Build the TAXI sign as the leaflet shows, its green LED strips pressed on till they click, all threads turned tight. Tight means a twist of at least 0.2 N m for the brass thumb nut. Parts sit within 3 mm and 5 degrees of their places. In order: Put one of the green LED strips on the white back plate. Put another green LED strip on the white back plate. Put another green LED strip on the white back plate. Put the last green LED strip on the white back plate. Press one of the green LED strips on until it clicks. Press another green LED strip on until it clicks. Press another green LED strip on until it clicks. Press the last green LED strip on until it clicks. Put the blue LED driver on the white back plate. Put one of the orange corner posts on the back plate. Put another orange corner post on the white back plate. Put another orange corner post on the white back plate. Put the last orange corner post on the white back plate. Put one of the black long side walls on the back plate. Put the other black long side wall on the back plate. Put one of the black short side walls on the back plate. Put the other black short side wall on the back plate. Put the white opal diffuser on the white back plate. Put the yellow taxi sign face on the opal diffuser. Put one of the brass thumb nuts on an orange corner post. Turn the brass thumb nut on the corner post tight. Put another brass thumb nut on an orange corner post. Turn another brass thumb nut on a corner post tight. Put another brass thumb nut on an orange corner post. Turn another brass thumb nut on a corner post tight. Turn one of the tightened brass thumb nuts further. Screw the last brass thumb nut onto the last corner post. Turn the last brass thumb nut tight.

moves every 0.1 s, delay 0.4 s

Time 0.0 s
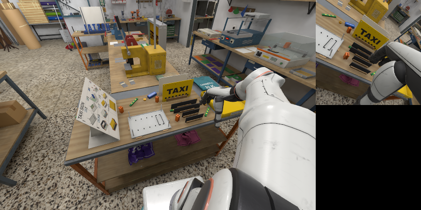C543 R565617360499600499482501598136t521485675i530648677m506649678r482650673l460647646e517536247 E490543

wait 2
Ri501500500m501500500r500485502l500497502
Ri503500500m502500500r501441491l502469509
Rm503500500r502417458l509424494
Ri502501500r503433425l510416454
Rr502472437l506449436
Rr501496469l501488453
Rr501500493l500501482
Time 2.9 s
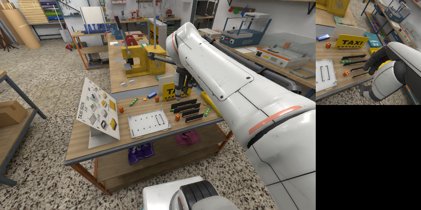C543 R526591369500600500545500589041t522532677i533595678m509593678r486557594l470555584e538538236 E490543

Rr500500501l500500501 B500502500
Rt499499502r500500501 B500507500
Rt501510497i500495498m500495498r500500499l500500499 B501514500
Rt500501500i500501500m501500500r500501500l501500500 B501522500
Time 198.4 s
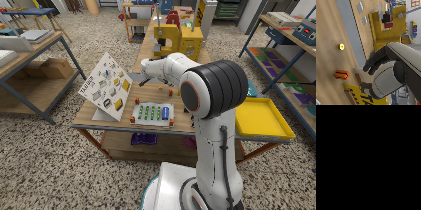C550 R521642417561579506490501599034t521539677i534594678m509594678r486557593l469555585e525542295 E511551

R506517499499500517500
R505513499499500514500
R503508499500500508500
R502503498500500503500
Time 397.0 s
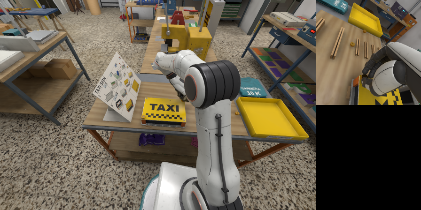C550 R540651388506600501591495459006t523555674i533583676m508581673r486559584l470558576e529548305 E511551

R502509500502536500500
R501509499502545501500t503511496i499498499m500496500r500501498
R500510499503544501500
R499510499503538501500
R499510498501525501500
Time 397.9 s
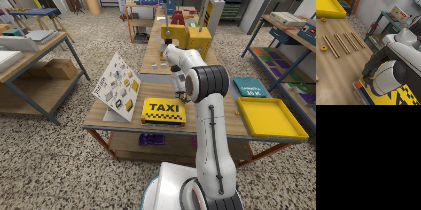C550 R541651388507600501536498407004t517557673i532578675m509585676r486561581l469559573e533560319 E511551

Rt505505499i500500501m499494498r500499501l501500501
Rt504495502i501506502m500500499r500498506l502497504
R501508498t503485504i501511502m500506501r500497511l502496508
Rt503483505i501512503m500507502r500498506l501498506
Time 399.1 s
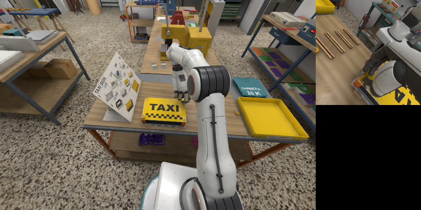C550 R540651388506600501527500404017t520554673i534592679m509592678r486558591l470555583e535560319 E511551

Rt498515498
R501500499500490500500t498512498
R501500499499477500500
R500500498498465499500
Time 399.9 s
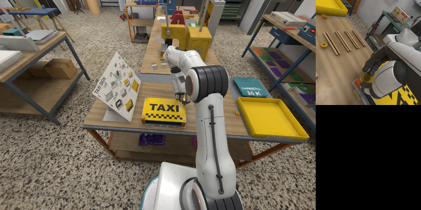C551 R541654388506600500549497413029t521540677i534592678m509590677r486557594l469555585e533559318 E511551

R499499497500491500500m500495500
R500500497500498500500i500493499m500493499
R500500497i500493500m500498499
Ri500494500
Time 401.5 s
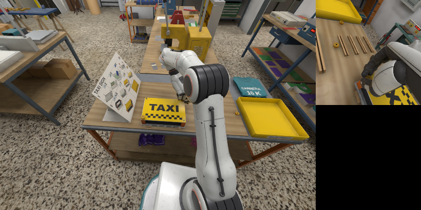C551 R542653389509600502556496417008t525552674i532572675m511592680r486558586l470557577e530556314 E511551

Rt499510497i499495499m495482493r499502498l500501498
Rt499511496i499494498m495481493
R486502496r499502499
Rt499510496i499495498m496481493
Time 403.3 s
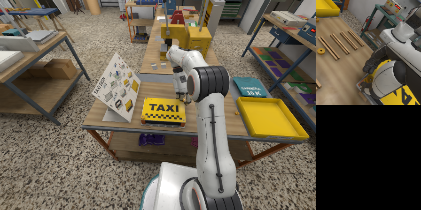C551 R543654389509600502530499405032t521541677i534592678m512597679r486558592l470556583e534560319 E511551

R498491499499503503500m496486495
R497488499499499503500m497486494
R494486498498494503500m498485493
R491488498497489503500
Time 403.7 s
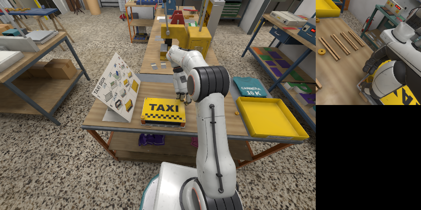C551 R544654389510600502531499405032t521541677i534592678m509596679r486557594l470556584e534560319 E511551

R496497499498485501500m502505502
R498500498498484500500m503510504
R497499498498484500500m503509504
R497499498498484500500m502504502
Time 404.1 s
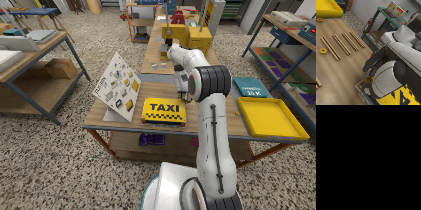C551 R544651389507600501536498407026t521541677i534592678m505584674r486557594l470556585e535559318 E511551

R498498498499484500500
R497498498499483500500
R497499498498484500500
R497501498498487500500
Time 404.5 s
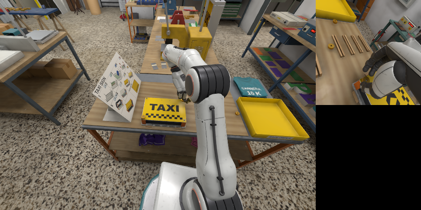C551 R542650388506600499558496419029t521541677i534592678m508591677r486557594l470556585e532557316 E511551

R498504498499489500500t500502500i500498500m500498500
R500507499t501506499i499497499m500498499r500500499l500500499
R501508499t500502500i500498500m500498500r500500501l500499500
R501506499t501506498i500497499m500497499r500500499l500500499
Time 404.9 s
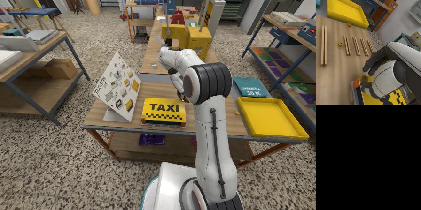C550 R541650388506600498576494436029t521541677i534592678m509592678r486557594l470556585e530553311 E511551

Rt501511497i499494499m500495498r500500496l501501496
Rt500497501i500501501m500500501r500501500l501500500
Rt500496501i500502501m500502501r500500502
R501500498500500500500t500502500i500499500m500499500r500500501l500500501
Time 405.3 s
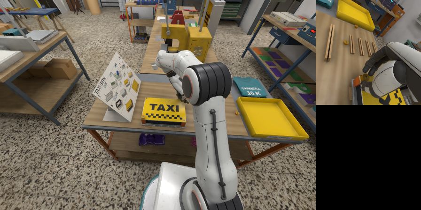C551 R540653388506600497582493444024t521545676i533589678m509590677r486557593l470556584e529553311 E511551

R501501498t501512497i499494498m500494498r500500496l500501497
R501502498500499500500t502521493i499489496m499489496
Rt503522492i499490496r500500496l501501496
Rt503523493i498489497m499489496r500500496l501501497
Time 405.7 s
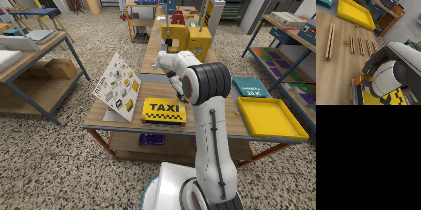C550 R540654388506600498582494444021t521546676i533589678m509589678r486557593l470556584e529553311 E511551

Rr500501496l501501497
R501501497500501500500r500501496l500501497
Rr500501496l500501497
R501501497499503500500t502522492r499501496l500501497
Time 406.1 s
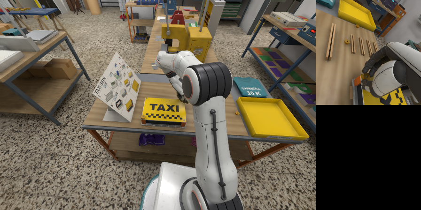C550 R540654388506600498583494445016t521549675i534586677m508586677r486557589l470557580e529553310 E511551

R501501497500511500500
R501501497501520499500r500501497l500501497
R501501497501523499500
R501501497501524500500t505522492r500502498
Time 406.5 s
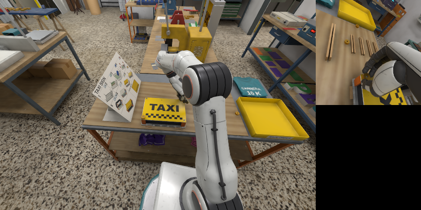C551 R540654388506600498583494444015t521549675i533586678m508586677r486558584l470558576e529552310 E511551

R501501496501524500500
R500501496501524500500
R499501497501524500500
R501501497501522500500t509523493i498489496r499501500
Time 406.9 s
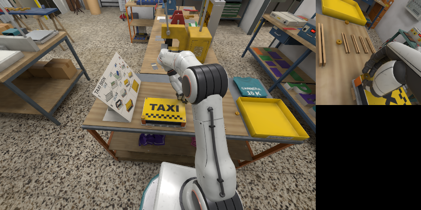C551 R540654388507600498567494426015t518549675i533585678m508586677r486559580l469560572e530557315 E511551

R502500498500514501500i498487495m500495497
hold
R501500497t510523492
hold
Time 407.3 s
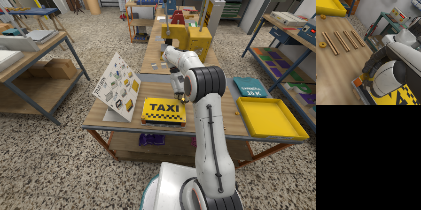C551 R540654388507600498538495408014t517549675i534586678m508582676r486560579l469560572e533561320 E511551

Rt508516495i498491497m500496499
Rt502505499i499498499m500499500
Rt499500500i500501500m500501500
Rt499499500i500502500m500502500
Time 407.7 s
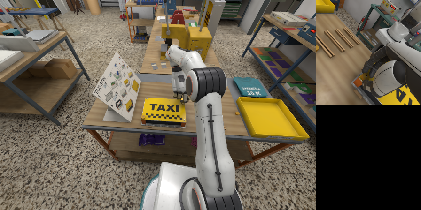C551 R540654388506600498528496404013t517549675i535586677m508582675r485561579l469560572e534563321 E511551

Rt500499500i500502500m500502500
Rt501499500i500502500m500503500
Rt501499499i500502500
Rt501499499
hold
Rr501500500l499500500
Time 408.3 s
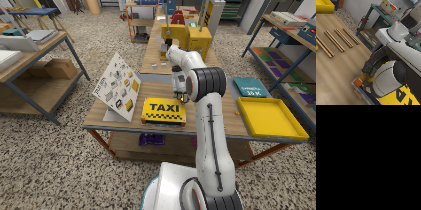C551 R540654388506600497527496404019t516546676i535588677m508584676r485561579l469560572e534563321 E511551

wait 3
Rr499500500l501500500
hold
hold
R502487498500496500500
R505476498500491500500
R511475499500486500500r500500501l501500501
R517483500500484499500t502496501i500503500m500505501r500497504l501498505
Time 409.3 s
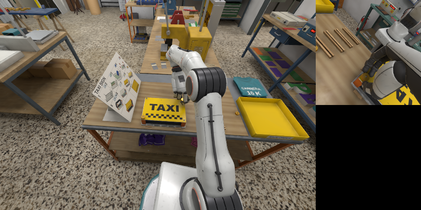C551 R540654388506600497527496404022t517545675i535590677m508586676r486560579l468560572e534563321 E511551

R521492501500483499500t503495502i499504501m501506502r500497509l502496507
R523499501499483499500m501506502r500499506l501498504
R526504502499482499500t502498501r500500503l501497504
R527507502500482499500r500500503l501498504
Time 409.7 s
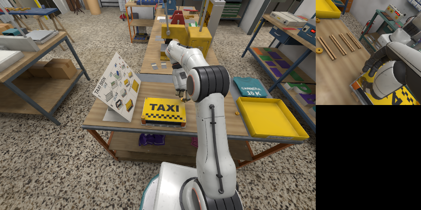C550 R542647388506600498539496408022t517544675i535590677m508586676r486560580l468560572e534559318 E511551

R527507501500483499500m500501500
R527508501500482499500r500500503l501500502
R527508501500482499500r500500503l500501502
R527508501500483499500r500500503
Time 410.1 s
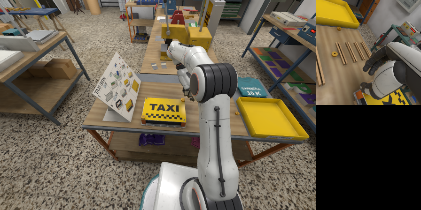C551 R552646389507600499562495422033t520539677i534594678m509593678r486558587l469556579e535555314 E511551

R527507502501483499500l500501502
R527507502501483499500
R528508501500482499500
R526508501500482499500
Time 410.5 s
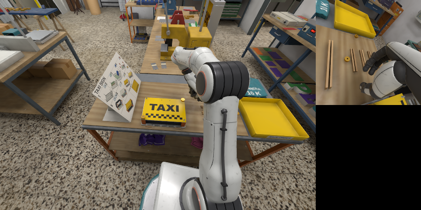C551 R564650390507600500581494441034t521539677i534594678m509594678r486557591l470555583e538550309 E511551

R527508501501482499500
R526509501501483500500
R525512501500483500500
R524516501500483499500
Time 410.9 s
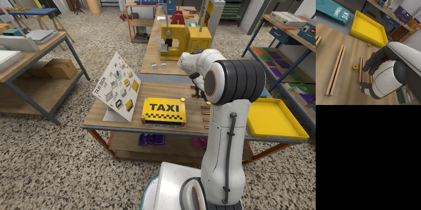C551 R575653391507600501594494465034t521539677i534594678m509594678r486558593l470555585e541546304 E511551

R517518500501487499500
R509516499501492499500
R504510499
hold
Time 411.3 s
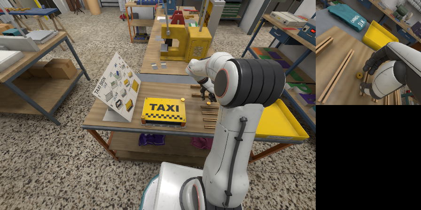C550 R586658393506600502599494492034t521539677i534594678m509594678r486558593l470555585e545543300 E511551

R500499499501500500500
hold
hold
R501506500
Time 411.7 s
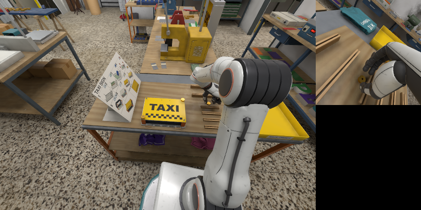C550 R591665393506600503600494506034t521539677i534594678m509594678r486558593l470555585e547543299 E511551

R501513501
R500514500
R500509499
hold
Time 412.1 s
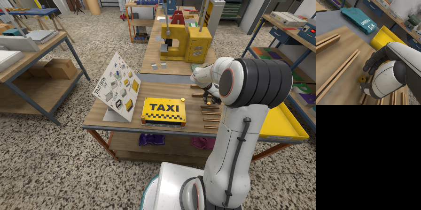C550 R591665393506600503600493506034t521539677i534594678m509594678r486558593l470555585e547543299 E511551

R500502498t501499500
R500502499
hold
Rt501502500i500496499m500497500
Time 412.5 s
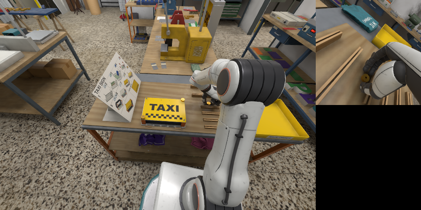C550 R591670393506600503600493506033t521540677i534594678m509594678r486558593l470555585e547545302 E511551

Rt501504500i500494499m500495500
hold
Rt501504500i500496500m500495500
Rt501505500i500497501m500495500
Ri500497500m500495500
Rt501506500i500495500m500495500
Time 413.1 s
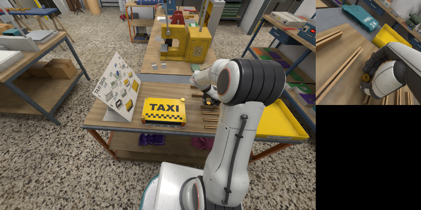C550 R591670394506600504600494506029t521540676i534590678m509591678r486558593l470555585e547545302 E511551

Rt501507500i500495500m500495500
Rt501508499i500495500m500495500
Rt501507498i500499499m500499499
Rt502513497i499497499m500497498r500500498l501500498
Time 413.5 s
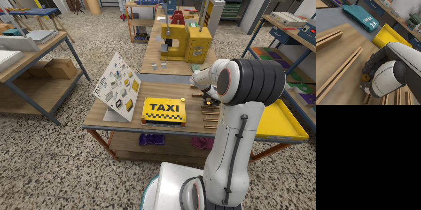C550 R591670394506600504600494506023t521542677i534586678m509585678r486558593l470555585e547545302 E511551

Rt502518495i498495498m500495497r500500496l501501496
Rt502519495i498494498m499493497r500500496
Rt502519495i499492497m499492497r500500496l501501496
Rr500500496l501501497
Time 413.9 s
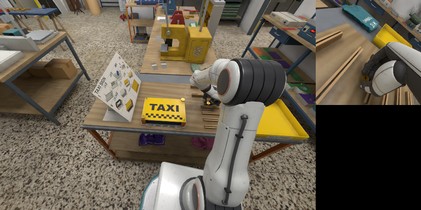C550 R591670394506600504600494506018t520542678i534582678m509582678r486558593l470555585e547545302 E511551

Rm500493497r500501496l501501497
Rr500501496l500501497
R502500498
R502489498i498493498r499501496l500501497
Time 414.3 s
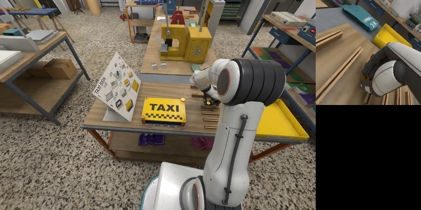C550 R591670394506600504600494506016t521544677i533582678m508582678r486558589l470557580e547545302 E511551

R500476497
R490466491500499499500r499501497l500501497
R481465483500498500500
R472472476500497500500t501517495i498491497r500502498
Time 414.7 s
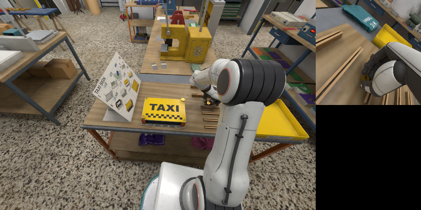C550 R591670394506600504600494506016t521544677i534582678m509581678r486558584l470558576e547545302 E511551

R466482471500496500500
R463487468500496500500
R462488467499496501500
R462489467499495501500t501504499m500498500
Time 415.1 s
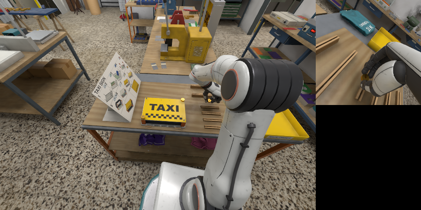C551 R587658390506600504600493507015t521546677i534583678m509582678r486559580l469559573e545539293 E511551

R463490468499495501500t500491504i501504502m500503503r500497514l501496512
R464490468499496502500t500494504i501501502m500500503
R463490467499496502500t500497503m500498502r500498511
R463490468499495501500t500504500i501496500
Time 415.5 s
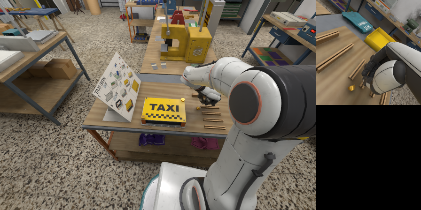C550 R572651377507600505599493513000t522560673i532575676m508575675r486561580l469559572e541533277 E511551

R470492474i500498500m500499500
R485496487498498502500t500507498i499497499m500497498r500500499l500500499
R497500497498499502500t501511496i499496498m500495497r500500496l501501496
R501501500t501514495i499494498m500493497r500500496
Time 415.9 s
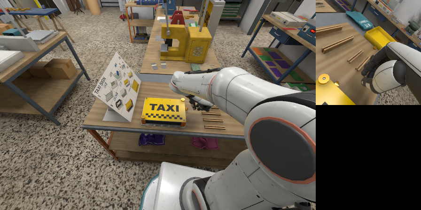C550 R556646363506600506598493520001t521554677i533577678m509575678r486557593l470555584e540530262 E511551

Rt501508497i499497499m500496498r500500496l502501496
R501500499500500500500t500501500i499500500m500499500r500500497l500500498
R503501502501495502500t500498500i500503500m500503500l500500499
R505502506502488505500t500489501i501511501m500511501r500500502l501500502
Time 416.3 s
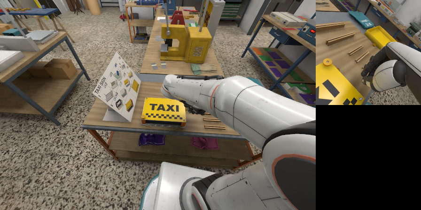C550 R548644357506600505597493523000t522559676i533574677m509573677r486557592l470556583e542530256 E511551

R507502508503484506500t500482501i502516501m500518501l500500502
R507502508504483506500t499482501i500516501m500518501r500500503l500499502
R507502508505483507500r500500503l500500503
R507503508504483507500t500496500r500500503
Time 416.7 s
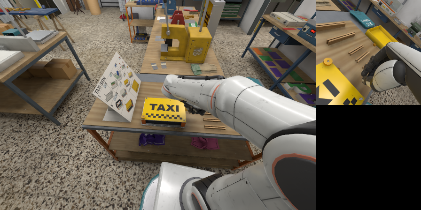C550 R548644357504600505596495526000t522559676i533575677m509573677r486557588l470556579e542530255 E511551

R507503509504483507500l500500503
R506503509504483506500
R506502508504485506500
R506501507504487505500
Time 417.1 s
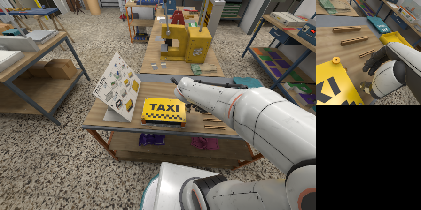C550 R550646361492599509587502549032t521540677i534593679m509593678r486557592l470556582e544530246 E511551

R506501506504488505500
R505501506503490504500
R505501505503491503500
R504501504502492503500
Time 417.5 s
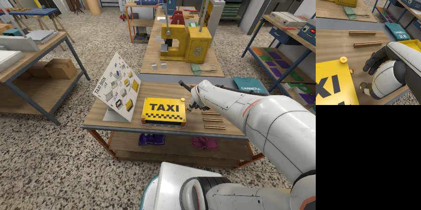C550 R552648365480597509572508569034t521539677i533594679m509595678r486557594l470556585e542530243 E511551

R504501504502493503500
R504501505502493503500
R504502505502492503500
R504502505502491504500
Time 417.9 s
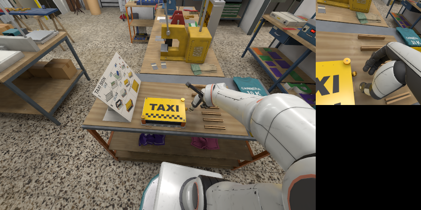C550 R553649368472596509558509581034t521539677i533594679m509595678r486557594l470556585e541530246 E511551

R503502504502492504500
R504501506503490504500
R505502507503488505500
R506503509503486506500
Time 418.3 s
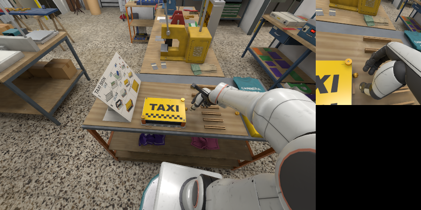C550 R554649370467594508548510587034t521539677i533594679m509595678r486557594l470556585e542530250 E511551

R506503510504484506500
R506503510504483506500
R506505509504484507500
R506507509503484507500
